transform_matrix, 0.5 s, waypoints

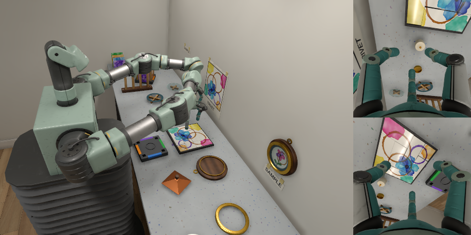R 550 136 158, 1 0 -100, -100 -7 -1, 99, tips 0 -58 147, 50 29 146, -50 29 147. L 645 327 139, 0 0 -100, -75 -66 0, 62, tips 0 39 147, 34 -20 147, -34 -20 147. Base. Camera 141 -753 876, 29 76 -59, 95 -32 6
right matrix: 0.069 -0.998 0.012 0.550 -0.998 -0.069 -0.004 0.136 0.004 -0.012 -1.000 0.158; gripper: 0.099; thumb: 0.000 -0.058 0.147; index: 0.050 0.029 0.146; middle: -0.050 0.029 0.147
left matrix: 0.658 -0.753 0.002 0.645 -0.753 -0.658 -0.002 0.327 0.003 0.000 -1.000 0.139; gripper: 0.062; thumb: 0.000 0.039 0.147; index: 0.034 -0.020 0.147; middle: -0.034 -0.020 0.147
base: 0.000 0.000 0.000

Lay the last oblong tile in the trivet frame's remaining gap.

right matrix: 0.070 -0.998 -0.002 0.574 -0.998 -0.070 0.001 0.126 -0.001 0.001 -1.000 0.190; gripper: 0.100; thumb: 0.000 -0.058 0.146; middle: -0.051 0.029 0.147
left thumb: 0.000 0.038 0.147
base: 0.000 0.000 -0.001
